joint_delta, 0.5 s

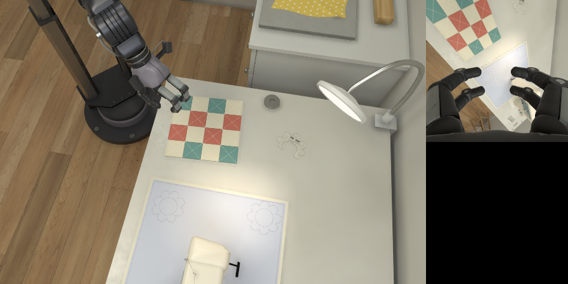R joints 2 64 53 12 -66 -28, 750 17 294, 42 17 -89, 82 35 45, 46, tips 18 -32 133, 18 30 131, -18 30 131, -18 -30 131. Torso joints 943. Camera 1199 -146 1060, -36 23 -91, 56 83 -1

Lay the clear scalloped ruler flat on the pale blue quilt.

R446498498505585739502t500500499i500503501m500503501r500497501
